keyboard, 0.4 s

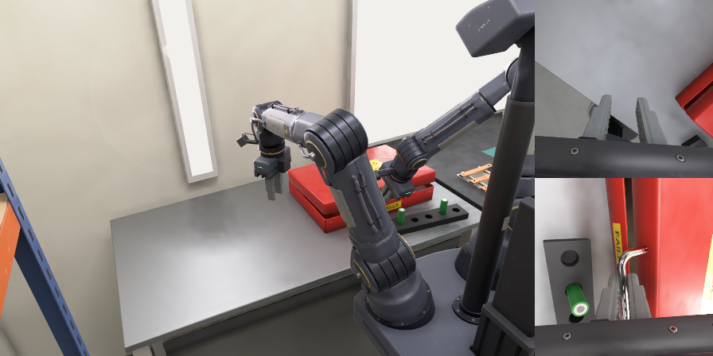R 313 722 1083, -17 89 43, -34 -46 82, 9. L -24 604 962, 0 100 0, 54 0 84, 28. Base. Camera 826, -4 50 86, 100 8 0

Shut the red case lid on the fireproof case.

R> f19 s2 k1 x2
